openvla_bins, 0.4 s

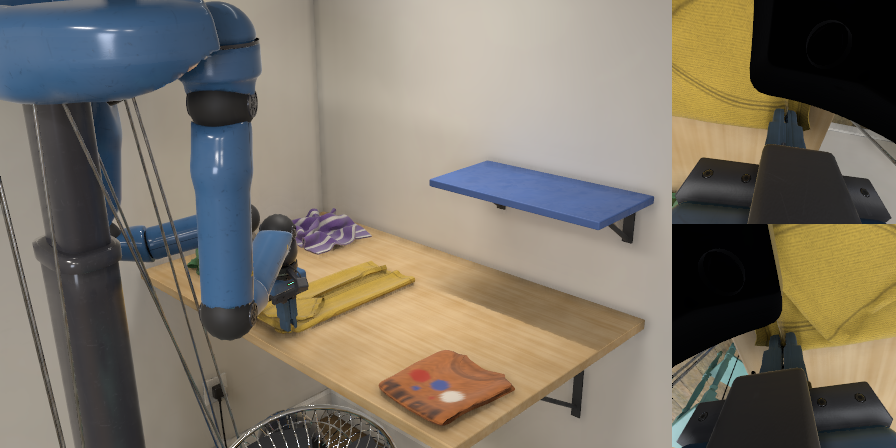R -106 222 1712, 8 92 38, 74 -31 59, 7. L -190 194 1799, 8 92 38, -74 31 -59, 3. Base. Camera 815, -4 -94 -34

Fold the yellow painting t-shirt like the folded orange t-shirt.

125 120 122 128 128 128 18 125 120 122 128 128 128 0 128 128 128
